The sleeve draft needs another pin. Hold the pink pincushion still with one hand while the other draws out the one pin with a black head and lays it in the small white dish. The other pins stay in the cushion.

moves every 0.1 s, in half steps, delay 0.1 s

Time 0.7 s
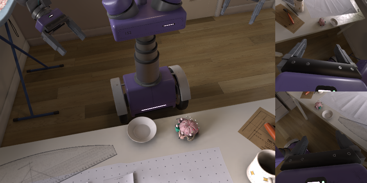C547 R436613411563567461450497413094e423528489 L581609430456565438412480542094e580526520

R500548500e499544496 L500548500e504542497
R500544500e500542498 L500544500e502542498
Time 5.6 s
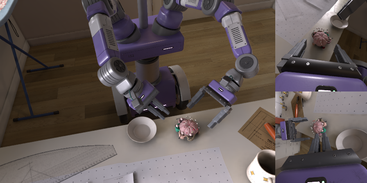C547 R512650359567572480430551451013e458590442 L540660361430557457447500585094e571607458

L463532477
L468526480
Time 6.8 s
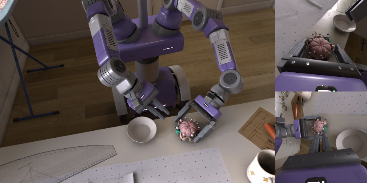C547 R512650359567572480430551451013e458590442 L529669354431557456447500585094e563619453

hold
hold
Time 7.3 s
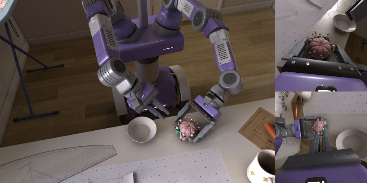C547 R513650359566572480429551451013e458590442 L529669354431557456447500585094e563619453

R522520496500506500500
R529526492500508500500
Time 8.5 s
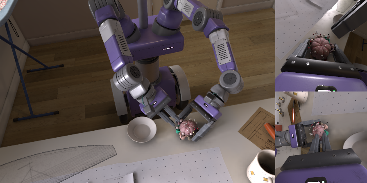C547 R522659357564572474425552458013e463592441 L529669354431557456447500585080e563619453

R512512498
R509512496
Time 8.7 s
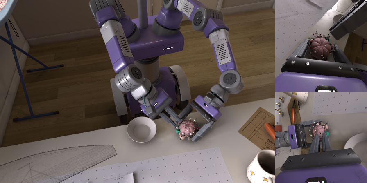C547 R523660357564572474425552458013e464593440 L529669354431557456447500585080e563619453

R507508497
R506504497
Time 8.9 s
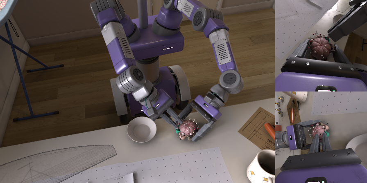C547 R524661357564572474425552458013e465594440 L529669354431557456447500585080e563619453

hold
hold
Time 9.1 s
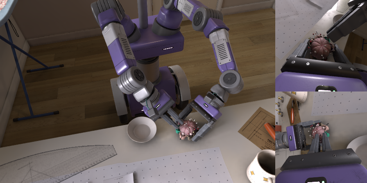C547 R524661356564572474425552458013e465595440 L529669354431557456447500585080e563619453

R500500502500500500487
hold
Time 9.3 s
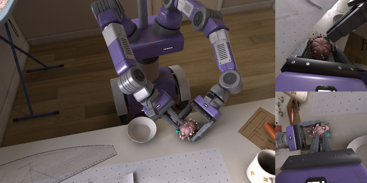C547 R524661357564572474425552458013e465594440 L529669354431557456447500585080e563619453

R500500500
hold
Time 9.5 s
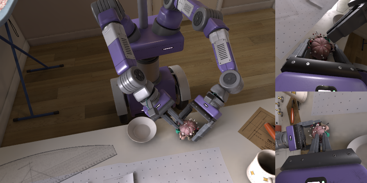C547 R524661357564572474425552458010e465594440 L529669354431557456447500585080e563619453

hold
hold
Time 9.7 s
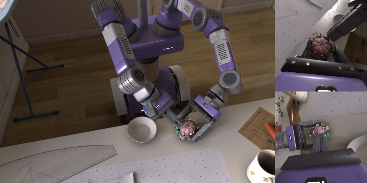C547 R524661357564572474425552458002e465595440 L529669354431557456447500585081e563619453

hold
hold
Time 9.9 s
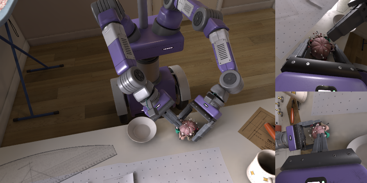C547 R524661357564572474425552458000e465594440 L529669354431557456447500585080e563619453

R496494499
R477468496
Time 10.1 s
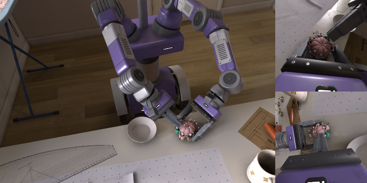C547 R523660357564572474425552458000e465594440 L529669354431557456447500585080e563619453

R460446493
R469458496
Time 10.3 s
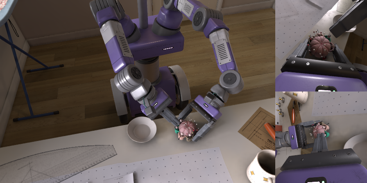C547 R518653356564572473425552458000e463592441 L529669354431557456447500585080e563619453

R490488500
hold
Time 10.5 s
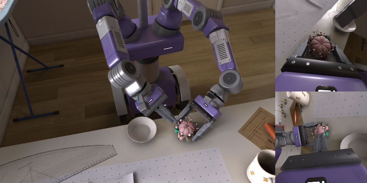C547 R518653356564572474425552458000e462591441 L529669354431557456447500585080e563619453

hold
R488498500494500503500
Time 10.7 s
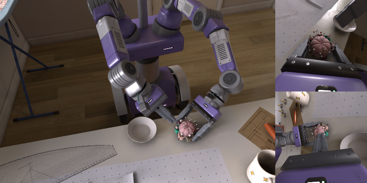C547 R518653356564572474425552458000e462591441 L529669354431557456447500585080e563619453

R473498499487502509500
R451500501478504514500
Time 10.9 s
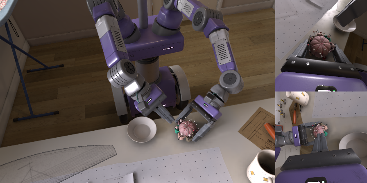C547 R515653356562573470423547457000e461588443 L529669354431557456447500585080e563619453

R433504503473504517500
R423512502471506518500
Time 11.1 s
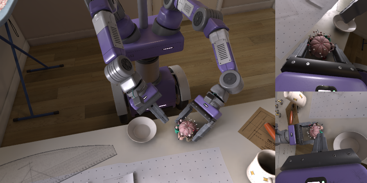C547 R506653356555573459419535453000e457583446 L529669354431557456447500585080e563619453

R423522500471506520500
R433534503471506520500
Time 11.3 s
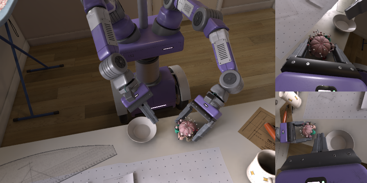C547 R499655356550572452416526452000e452580449 L529669354431557456447500585080e563619453

R447542502471506518500
R465538500476504515500
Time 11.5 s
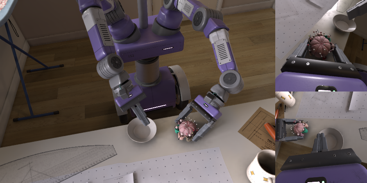C547 R492661357543569441413512451000e447580450 L529669354431557456447500585080e563619453

R482526501484502511500
R491522506493502505500
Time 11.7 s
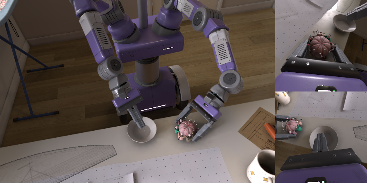C547 R491663357540567438413507451000e443581450 L529669354431557456447500585080e563619453

R494520511
R494516511500500500500
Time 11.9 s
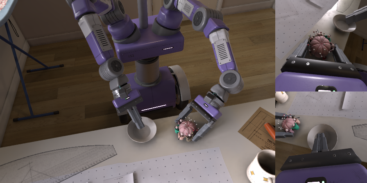C547 R490666358540567437413506452000e441582450 L529669354431557456447500585080e563619453

R496512509
hold
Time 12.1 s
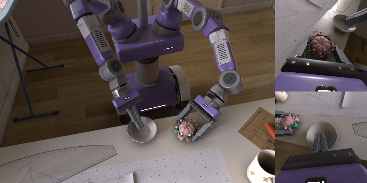C547 R490666359540567437413506452000e439583450 L529669354431557456447500585080e563619453

R500506502
hold
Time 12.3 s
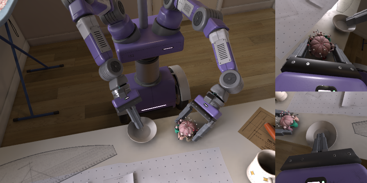C547 R490667359540567437413506452000e439583450 L529669354431557456447500585080e563619453

hold
R500502500500500500520 L500500500500500500514
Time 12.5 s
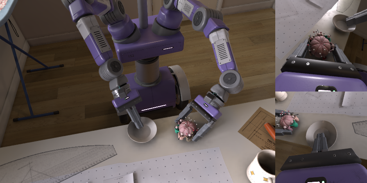C547 R490667359540567437413506452000e439583450 L529669354431557456447500585080e563619453

hold
hold
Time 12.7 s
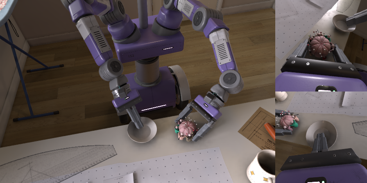C547 R490667359540566437413506452000e438583450 L529669354431557456447500585081e563619453

hold
R500502500
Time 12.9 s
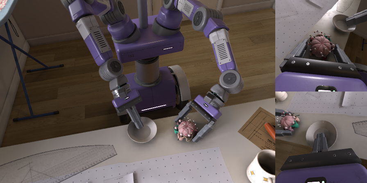C547 R490667359540567437413506452019e438583450 L529669354431557456447500585094e563619453

hold
R500498502 L502498502
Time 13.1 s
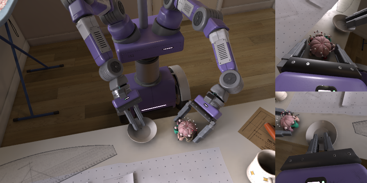C547 R490667359540567437413506452020e438583449 L529669354431557456447500585094e563619453

R495488507 L511492506
R490472514 L523482514
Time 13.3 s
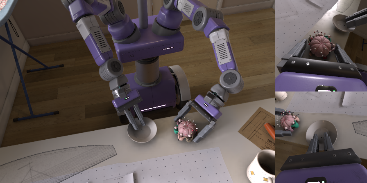C547 R489665360540567437413506452020e438582450 L531668355431557456447500585094e564618453

R483446528 L542464527
R478430537 L553454535
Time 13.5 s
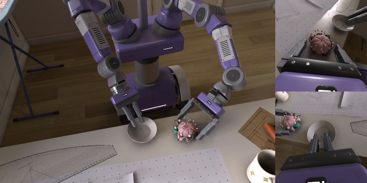C547 R488661363540567437413506452020e438577455 L534665358431557456447500585094e567612455

R480436532 L549458531
R486458521 L533474522
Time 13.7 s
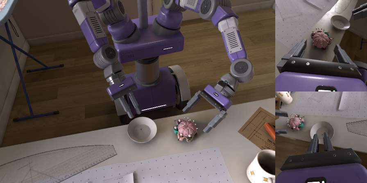C547 R485652367540566437413506452020e438572461 L541659362431557456447500585094e571607459

R494480509 L516488509
R499494504
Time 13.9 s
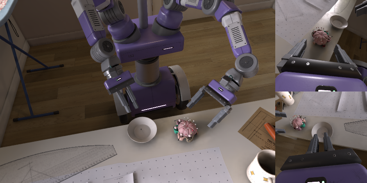C547 R484650368540567437413506452020e438570463 L542658363431557456447500585094e573605460

hold
hold
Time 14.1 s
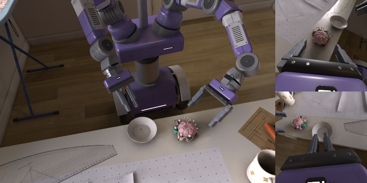C547 R484650368540567437413506452020e438569463 L542658362431557456447500585094e573605460

L500500500
hold
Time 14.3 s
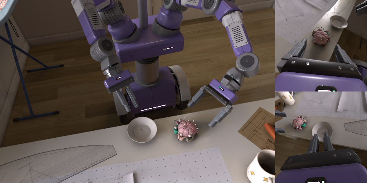C547 R484650368540567437413506452020e438570463 L542658363431557456447500585094e573605460

hold
hold
